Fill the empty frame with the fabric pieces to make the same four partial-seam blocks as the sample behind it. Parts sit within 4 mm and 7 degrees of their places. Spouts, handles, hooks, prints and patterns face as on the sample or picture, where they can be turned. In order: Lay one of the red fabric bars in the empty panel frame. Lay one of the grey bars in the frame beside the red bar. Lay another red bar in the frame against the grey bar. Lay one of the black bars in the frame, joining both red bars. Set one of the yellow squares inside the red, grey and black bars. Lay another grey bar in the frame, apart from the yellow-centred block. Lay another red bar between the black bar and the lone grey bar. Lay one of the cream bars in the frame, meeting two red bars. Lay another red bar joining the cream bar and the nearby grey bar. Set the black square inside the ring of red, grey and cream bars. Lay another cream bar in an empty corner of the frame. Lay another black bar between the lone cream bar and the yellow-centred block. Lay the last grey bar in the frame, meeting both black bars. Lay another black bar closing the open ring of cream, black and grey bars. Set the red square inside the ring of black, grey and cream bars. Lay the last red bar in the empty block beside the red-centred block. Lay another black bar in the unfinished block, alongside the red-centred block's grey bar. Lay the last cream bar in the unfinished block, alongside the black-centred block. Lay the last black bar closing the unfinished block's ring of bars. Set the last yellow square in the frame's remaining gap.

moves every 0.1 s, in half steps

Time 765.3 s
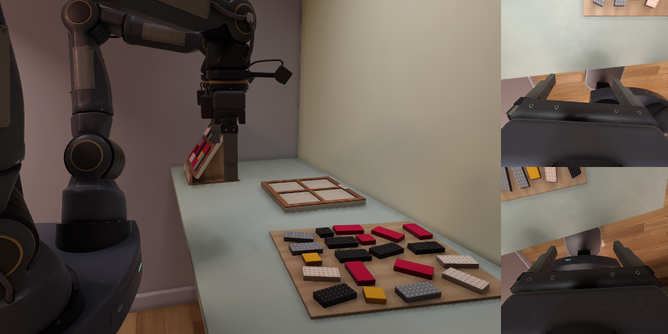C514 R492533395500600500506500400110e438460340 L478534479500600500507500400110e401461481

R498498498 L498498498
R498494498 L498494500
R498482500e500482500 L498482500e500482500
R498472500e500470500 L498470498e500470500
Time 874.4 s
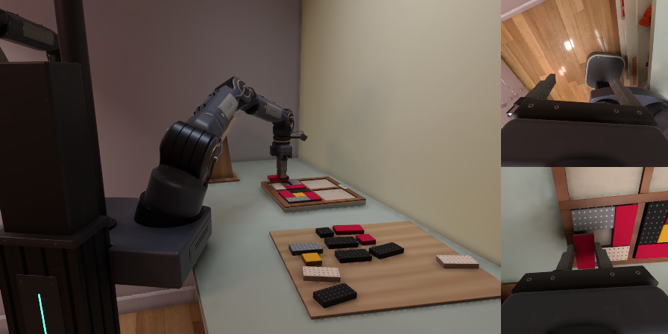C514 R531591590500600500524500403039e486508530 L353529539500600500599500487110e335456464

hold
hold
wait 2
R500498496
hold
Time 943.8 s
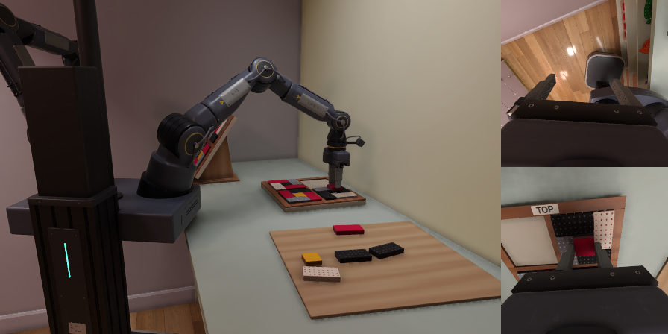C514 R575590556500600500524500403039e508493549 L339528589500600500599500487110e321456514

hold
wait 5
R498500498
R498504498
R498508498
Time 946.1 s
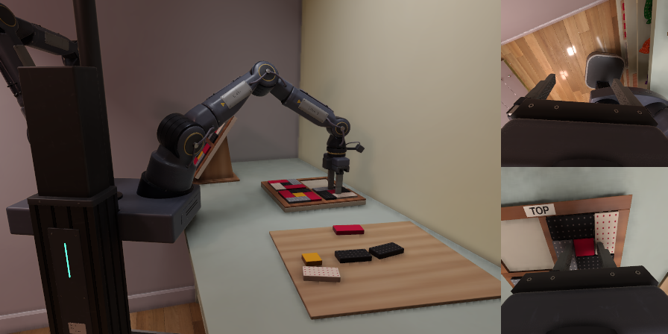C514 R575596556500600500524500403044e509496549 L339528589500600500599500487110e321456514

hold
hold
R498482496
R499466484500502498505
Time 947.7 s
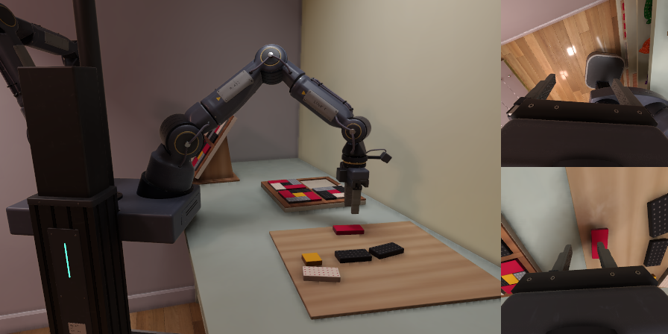C514 R573589490500600500507500400049e516486522 L339528589500600500599500487110e321457514

R496522435
R495522463500502500500
R497514488
hold
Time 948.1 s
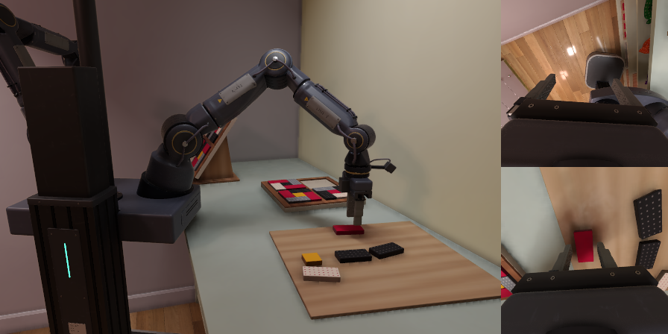C514 R572593483500600501506501400049e519489518 L339528589500600500599500487110e321457514

hold
hold
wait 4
R500510502
R498522504500498500500
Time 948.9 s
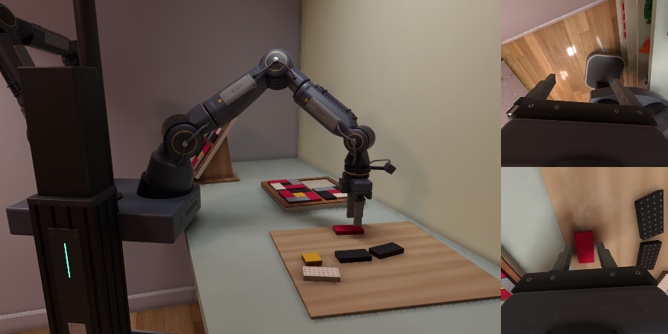C514 R572595483500600500506500400049e519490518 L339528589500600500599500487110e321457514

R498526502
R498522500
R498514500
R498506498500500500485
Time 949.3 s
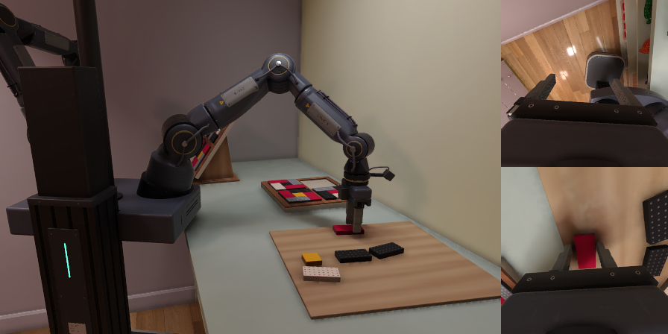C514 R572599484500600500507500400049e521492518 L339528589500600500599500487110e321457514

R498502498
hold
R498500500
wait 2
R498500500500500498493
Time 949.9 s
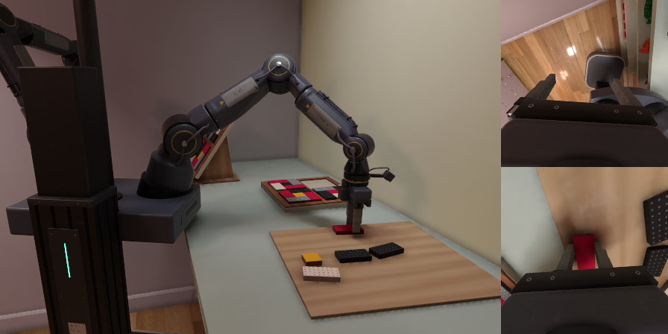C514 R572599483500600500507500400039e521493518 L339528589500600500599500487110e321456514

hold
R498500500500500500504
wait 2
R498484500
R500464504
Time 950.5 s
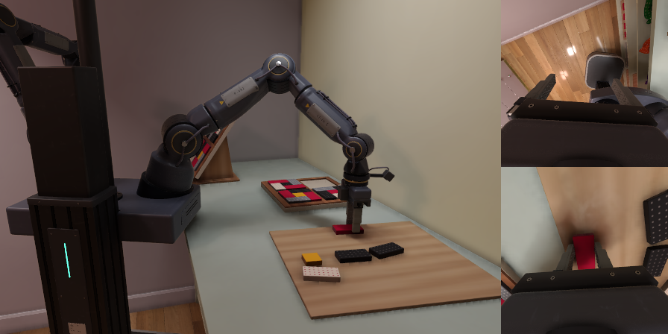C514 R572598484500600500507501400039e521492518 L339528589500600500599500487110e321457514

R500444522500492500500e476470518
R500438544500482500500
R500452562498472500500
R502470570500464500500
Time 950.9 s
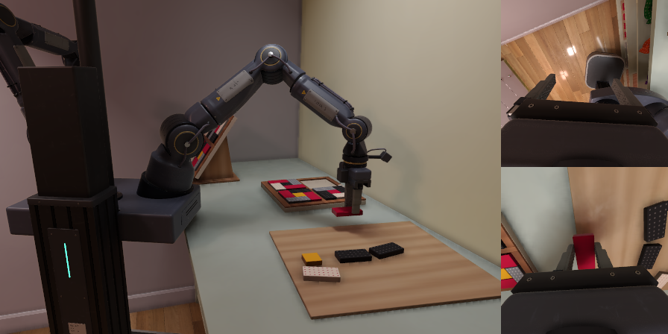C514 R573587492500600500518500402039e515485522 L339528589500600500599500487110e321456514

R503484575500462500500
R503492575500462500500
R503496577500462500500
R501498574500462500500
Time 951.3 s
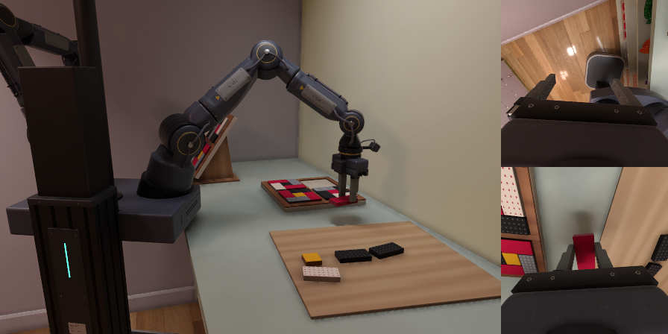C514 R574585508500600500545500411039e512483527 L339528589500600500599500487110e321456514

R501498572502462500500
R503498575502460500500
R501498574500462500500
R501498574500462498500
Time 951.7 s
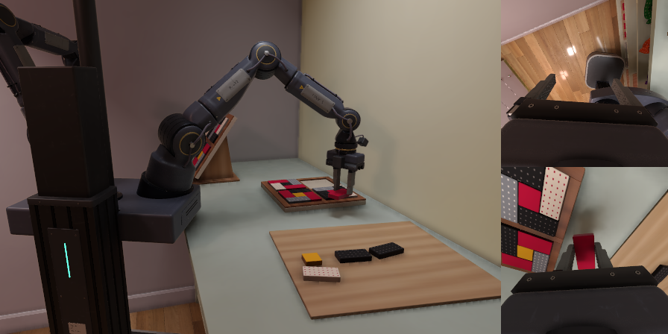C514 R574585524500600500569500428039e510483531 L339528589500600500599500487110e321456514

R503498577500462498500
R501498574500462500500e497512528
R501498574500462500500e497514530
R501498574502462500500
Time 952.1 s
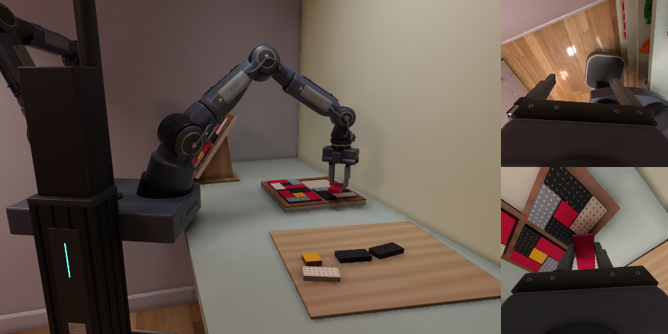C514 R575585541500600500587500450039e509485536 L339528589500600500599500487110e321456514

R503498573502462500500
R503498573500462500500
R501498572500462498500
R501498574500462498500
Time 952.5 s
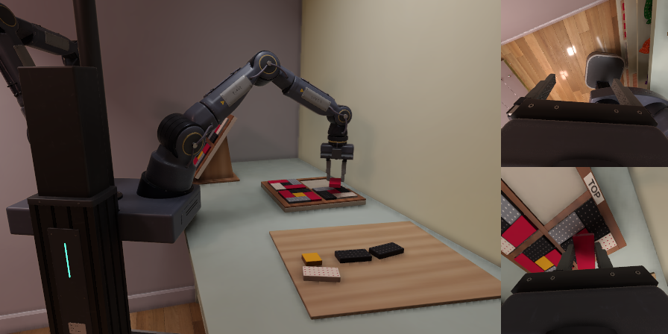C514 R576585557500600500597500477039e509489541 L339529589500600500599500487110e321456514

R501498574500462500500
R503498577502462500500
R501500576502460500500
R501504572500462500500
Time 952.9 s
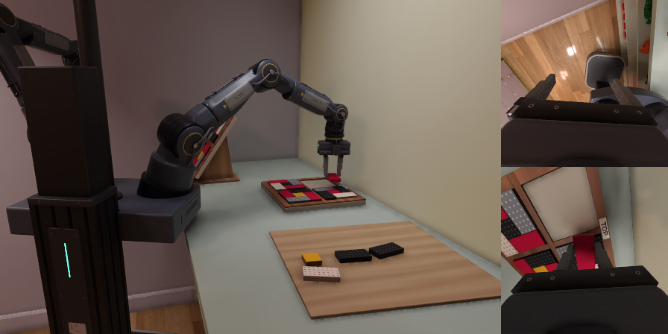C514 R577585572500600500600500502039e511495546 L339528589500600500599500487110e321456514

R503512577500468498500
R503518575500476498500
R501522554502486500500
R500520526
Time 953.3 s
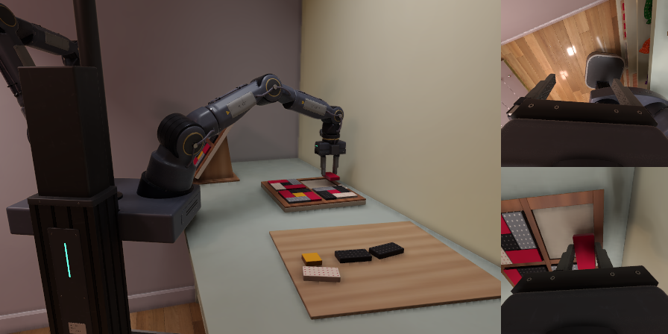C514 R577589589500600500597500524039e512506552 L339529589500600500599500487110e321456514

R499512506
hold
hold
R498498498
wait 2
R498500498
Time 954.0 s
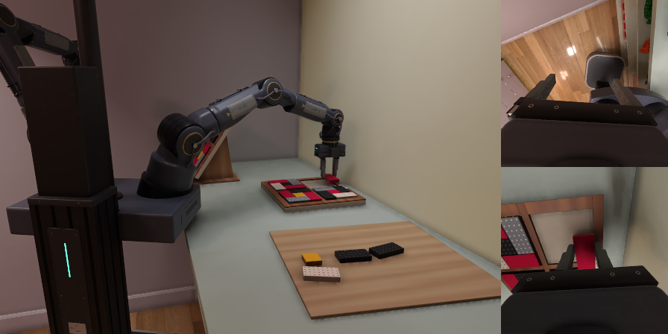C514 R577591590500600501597500524039e513508552 L339528589500600500599500487110e321456514

R498504500
R498506500
R500506498
R498508498
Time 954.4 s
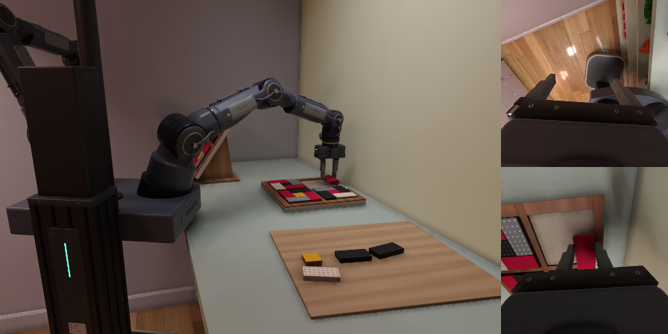C514 R577593590500600500597500524039e513509553 L339528589500600500599500487110e321456514

R498508498
R498508498
R498508498
R498508500
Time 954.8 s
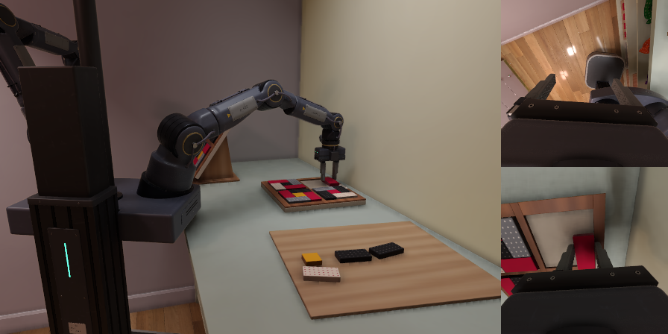C514 R577595590500600501597500524039e514510553 L339528589500600500599500487110e321456514

R498508500
R498504498
R498500498
hold
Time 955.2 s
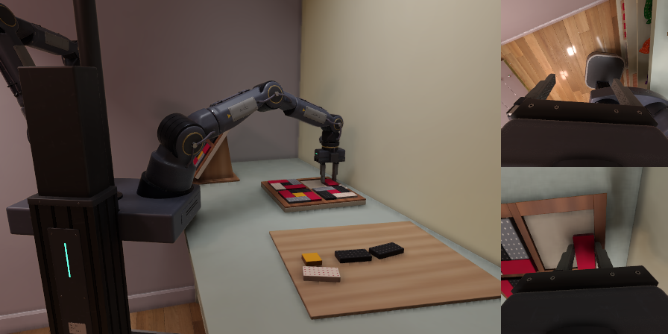C514 R577597590500600500597500524039e514510553 L339528589500600500599500487110e321456514

hold
R498498500500500500510
R498498500500500500505
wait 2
R498498498
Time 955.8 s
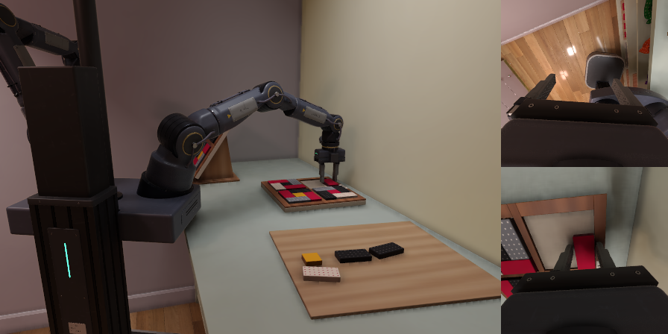C514 R577597590500600500597500524044e514511553 L339528589500600500599500487110e321456514

hold
hold
hold
R498482496
R499468490500500500505
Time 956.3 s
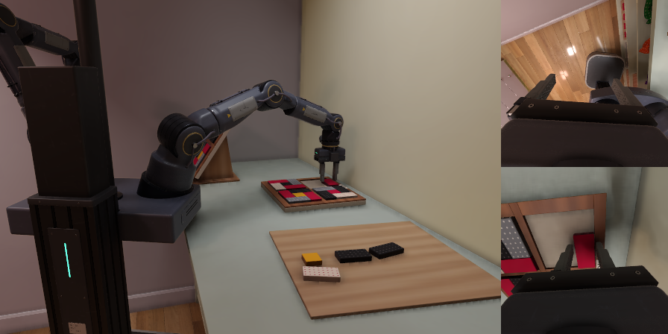C514 R577596590500600500597500524044e514510553 L339528589500600500599500487110e321456514

R501458462500506500500e491460489
R504458430500512500500
R507468406500522498500
R506482392500530500500
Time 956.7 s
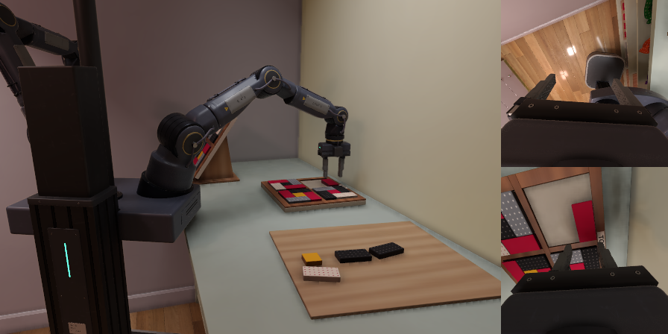C514 R579588574500600501599500512049e512499548 L339528589500600500599500487110e321456514

R506494390500534500500
R508498390498534500500
R508498390498536500500
R506498388500536500500
